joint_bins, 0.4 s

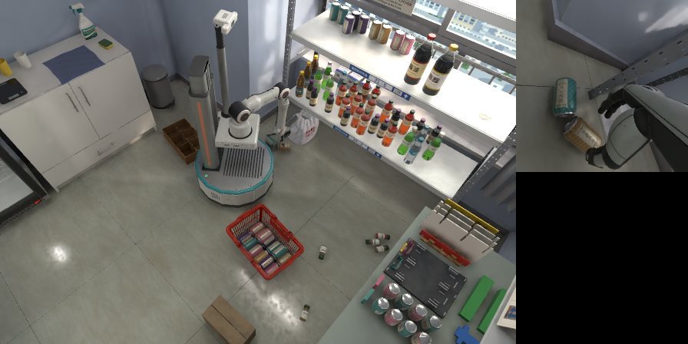R joints -42 83 99 139 46 141, 382 377 118, 26 -3 -97, -5 100 -4, 85, tips 21 14 177, 34 119 178, 9 119 178, -14 57 94, -30 55 85. Torso joints 201. Base. Camera 329 -1603 2333, -5 59 -81, 100 9 1

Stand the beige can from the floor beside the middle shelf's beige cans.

131 158 99 122 135 127 158 128 128 128 128 128 128 128 128 128 128 128 128 128 128 128 128 128 128 128
